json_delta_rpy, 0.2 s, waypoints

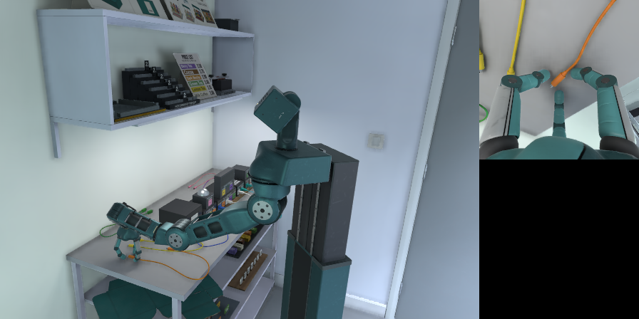R 471 -427 858, 0 -6 -100, 55 84 -5, 41, tips 0 -26 153, 27 15 154, -26 15 153. Base. Camera 508 880 1671, -34 -89 -30, -94 34 4

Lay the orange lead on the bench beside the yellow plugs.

{"arm": {"position": {"x": -0.2, "y": 1.4, "z": 19.7}, "rotation": {"roll": -0.2, "pitch": -0.2, "yaw": 0.0}, "thumb": {"thumb_x": 0.0, "thumb_y": -0.1, "thumb_z": -0.4}, "index": {"index_x": 0.7, "index_y": 0.7, "index_z": 0.7}, "middle": {"middle_x": 1.4, "middle_y": -0.4, "middle_z": -0.6}}}
